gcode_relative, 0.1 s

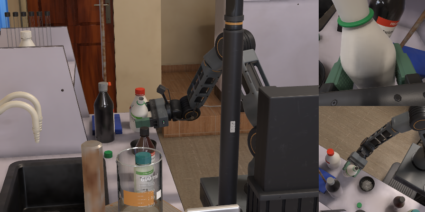R 401 378 91, 1 99 -12, 88 4 47, 57. Camera -1371 528 721, 94 -12 -32, -13 -99 -1

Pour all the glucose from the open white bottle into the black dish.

G91 G1 X1.8 Y-0.3 Z-7.4 A-0.8 B6.4 C-0.9 S47.1
